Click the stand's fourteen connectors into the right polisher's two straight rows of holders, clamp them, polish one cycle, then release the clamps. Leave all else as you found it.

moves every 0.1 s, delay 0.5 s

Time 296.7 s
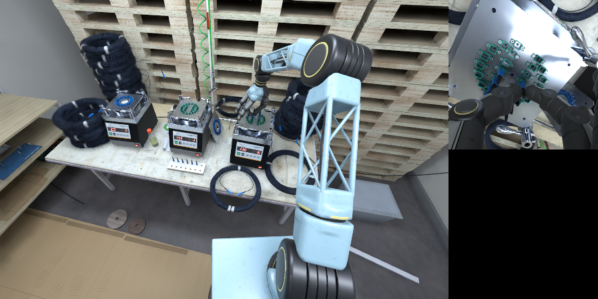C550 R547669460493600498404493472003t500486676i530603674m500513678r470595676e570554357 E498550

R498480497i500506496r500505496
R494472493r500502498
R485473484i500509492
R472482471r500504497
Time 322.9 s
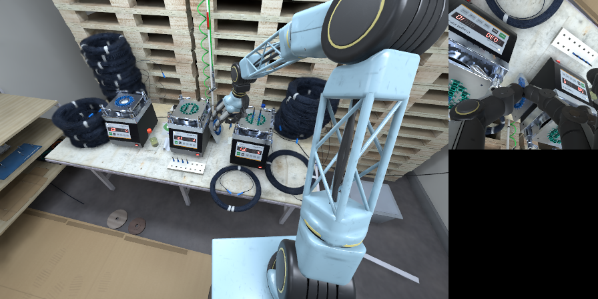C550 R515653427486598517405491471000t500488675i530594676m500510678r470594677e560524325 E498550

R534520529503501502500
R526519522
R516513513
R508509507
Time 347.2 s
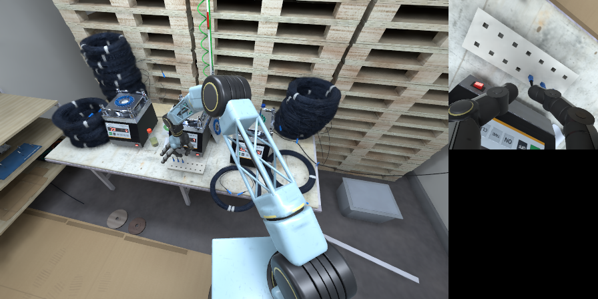C550 R439722424501600499405500468013t500481676i530625657m500517678r470625657e504579362 E498550

hold
hold
R500506500
R500511500
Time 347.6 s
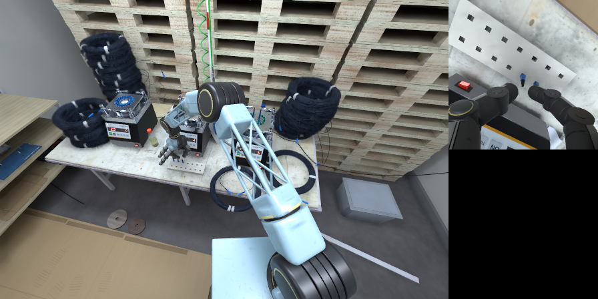C550 R435726425500600500405500468013t500481676i530625657m500517678r470625657e500584363 E498550

R500517500
R500518501
R500515500
R501510500
hold
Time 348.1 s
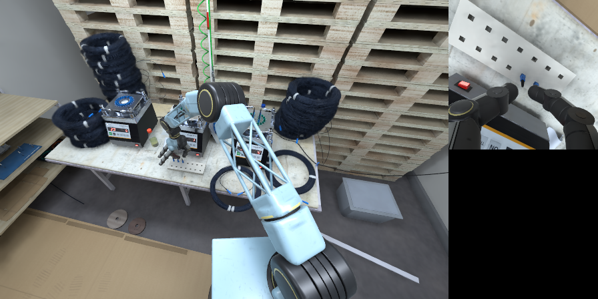C550 R435726425500600500406500467013t500481676i530625657m500517678r470625657e500585363 E498550

hold
hold
R500501500
hold
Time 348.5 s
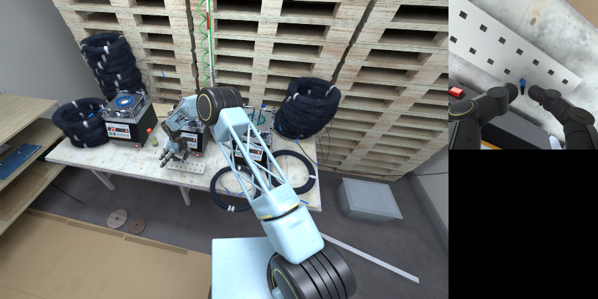C550 R435732425501600499406500467013t500481676i530625657m500517678r470625657e499589364 E498550

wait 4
Rt500503500m500498500
Rt500504500m500496500
Rt500504500
Rt500504500m500496500
Rt500504500m500496500
R500501501t500504500m500496500
Rt500504500m500499500
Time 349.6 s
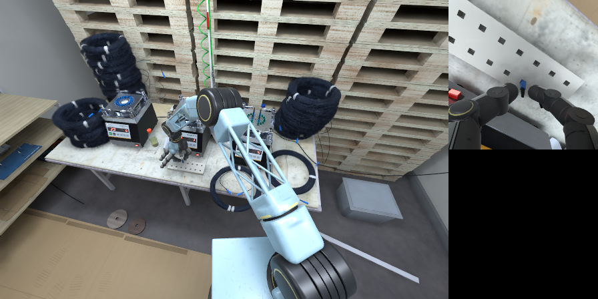C550 R435733425500600500406500467013t500481676i530625657m500517678r470625657e499590365 E498550

R500501500t500503499i500498501m500495498
Rt500506497i500493506m500488495r500496504
Rt500509495i500493506m500482491r500492507
Ri500492506m500483492r500491507
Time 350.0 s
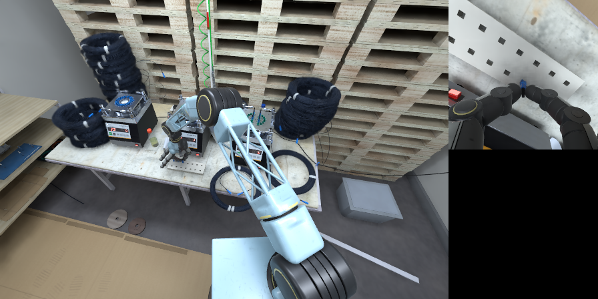C550 R435733425500600500406500467003t500486676i530625657m500512678r470625657e499590365 E498550

Rt500511496i500492506r500490507
Ri500492506r500492506
Ri500492505r500492505
Ri500492505m500483493r500492505
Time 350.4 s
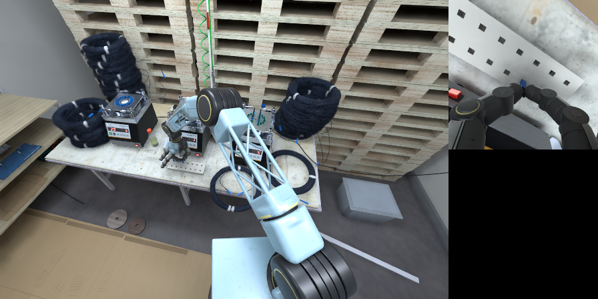C550 R435733425500600500406500467000t500488676i530622659m500511678r470624658e499590365 E498550

R500500500i500492505r500495503
R500496500t500510495i500492505r500494503
R500491500i500492504m500483492
R500482500
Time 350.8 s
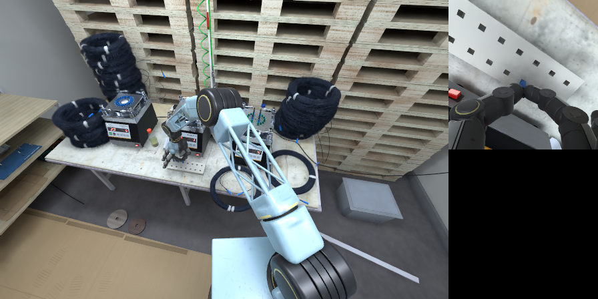C550 R435733425500600500406500467000t500488675i530612667m500510677r470612667e499590365 E498550

R500474500r500496502
R500469500i500497501r500495502
R500469500
R501480499
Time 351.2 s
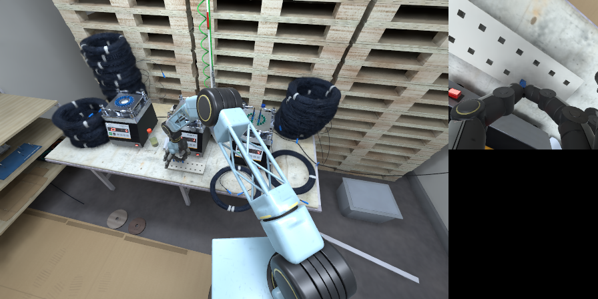C550 R435733425500600500406500467000t500488676i530602673m500510678r470604672e499590365 E498550

hold
R501501500
hold
hold
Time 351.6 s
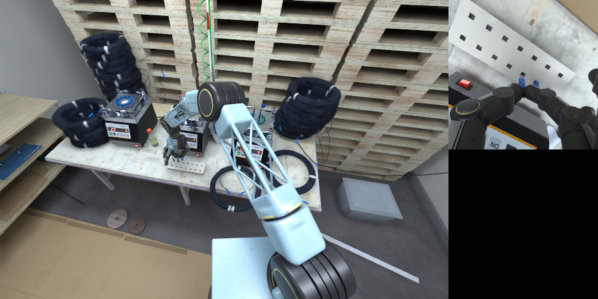C550 R435723425500600500406500467000t500489675i530596676m500510678r470598675e500583363 E498550

R507493499
R516485498501500501500
R527473496501501502500
R534466494501501502500
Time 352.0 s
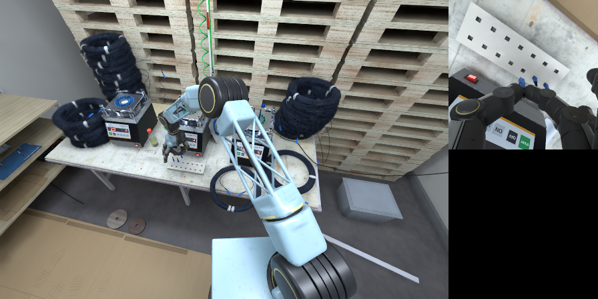C550 R435718425500600500406500467000t500489675i530595676m500510678r470595676e502579362 E498550

R538460494502501502500
R541458494502500502500
R542456494502500502500
R542457494502501502500
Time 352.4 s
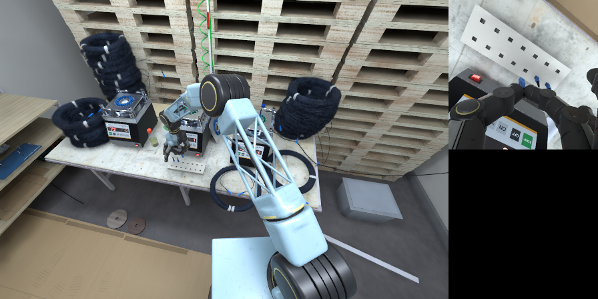C550 R438715424500600500406500467000t500489675i530595676m500510678r470595676e504576361 E498550

R542457493502501502500
R542457493502501503500
R542457494502501503500
R542457495503501503500
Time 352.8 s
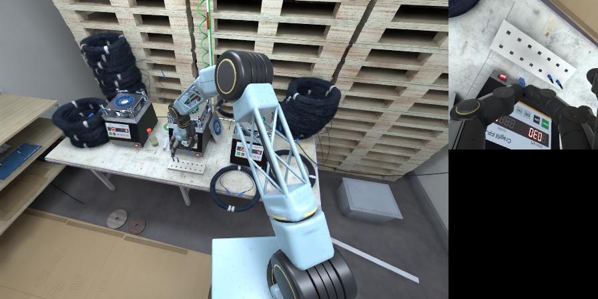C550 R450702423497600503405498468000t500489675i530595676m500510678r470595676e517558355 E498550

R543459496503501503500
R545461499503501503500
R549465504502501503500
R551470510502501503500
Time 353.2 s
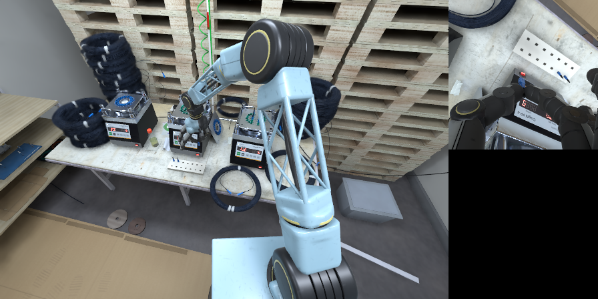C550 R469682420493599508405496469000t500489675i530595676m500510678r470595676e532542345 E498550

R552477516502501503500
R553484522503501503500
R552493527503501503500
R552499531503501503500
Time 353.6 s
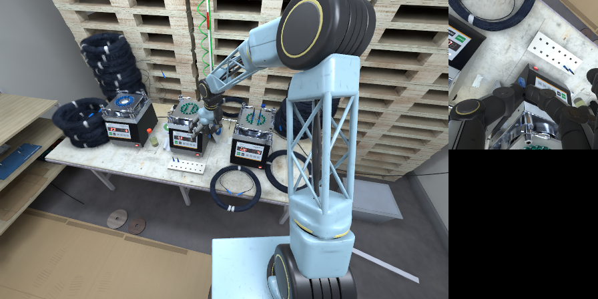C550 R486665418489599513405493470000t500489675i530595676m500510678r470595676e546529332 E498550

R551503533503501503500
R550506534503501502500
R548511533503501502500
R546517532503501502500
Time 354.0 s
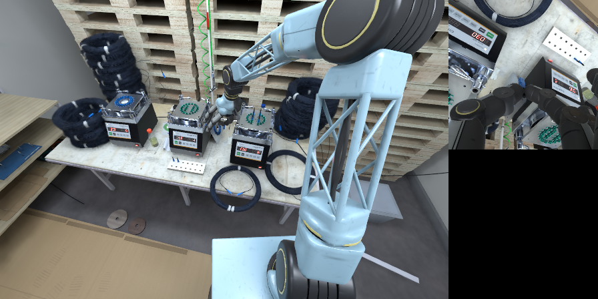C550 R507654424485597517405490471000t500489675i530595676m500510678r470595676e559524325 E498550

R539521527e521517516
R530520520502500501500e516515513
R517515513e510509508
R510509507e505504504
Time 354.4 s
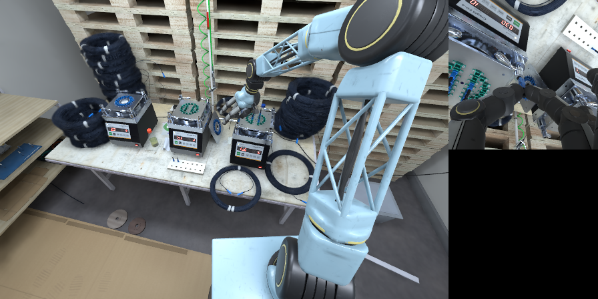C550 R527654437481596521405488471000t500489675i530595676m500510678r470595676e570528329 E498550

R505504503e501500500
Re500499498
hold
hold
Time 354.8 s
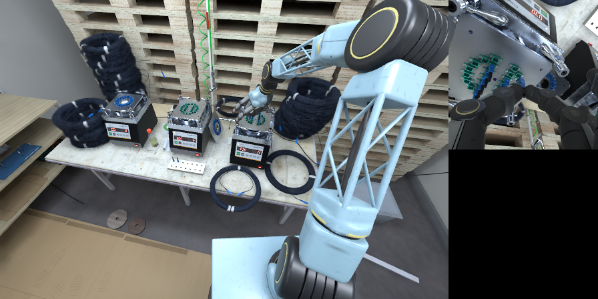C550 R543661448479595523405486471000t500489675i530595676m500510678r470595676e580535336 E498550

hold
hold
hold
R500504500500500501500
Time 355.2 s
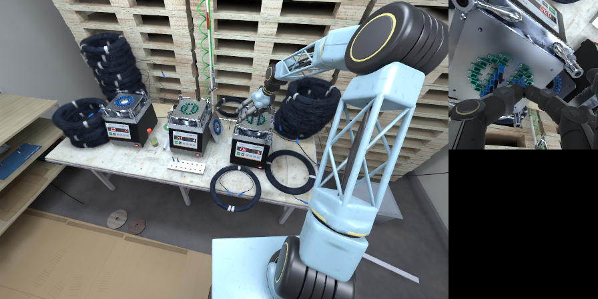C550 R546663450479595524405486471000t500489675i530595676m500510678r470595676e582537337 E498550

R500507500500499502500
R501507499
R502504498
R501502497
R501502497
R501502498
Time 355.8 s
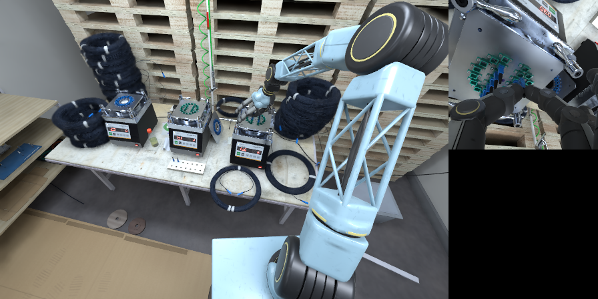C550 R546664450478595524405486471000t500489675i530595676m500510678r470595676e582537338 E498550

R501501498
R500501501496500498500
R498501505491500495500
R495501508488500494500
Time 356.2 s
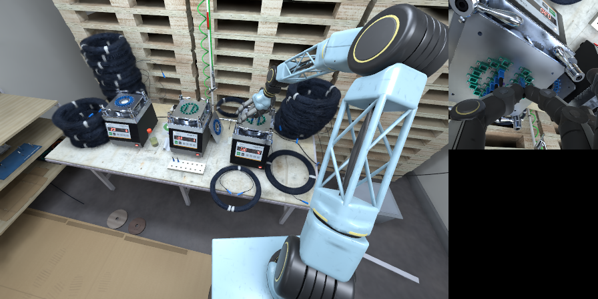C550 R547665449477594524406485471000t500489675i530595676m500510678r470595676e584538338 E498550

R495502509487500493500
R496501508487500493500
R496502509487500493500
R496502506492500495500
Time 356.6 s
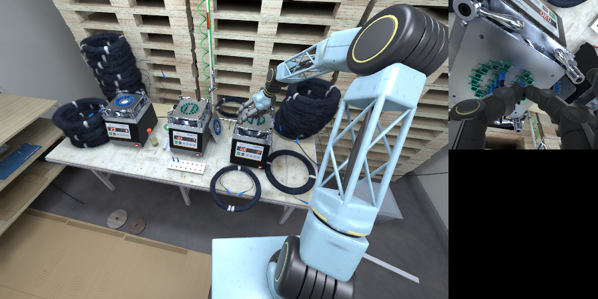C550 R547665449479595521405485471000t500489675i530595676m500510678r470595676e583538338 E498550

hold
hold
hold
Rt500509496m500482491r500499500
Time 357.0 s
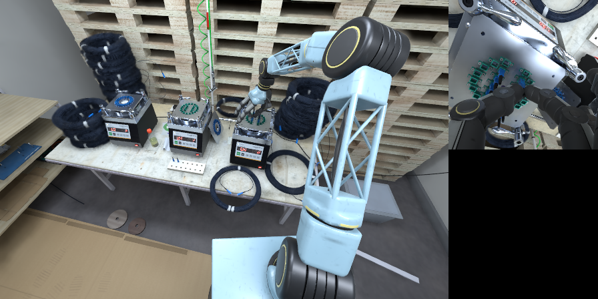C550 R545665452487599504404489473000t500489675i530595676m500510678r470595676e576544347 E498550

hold
hold
R501505500
R501509500499500500500
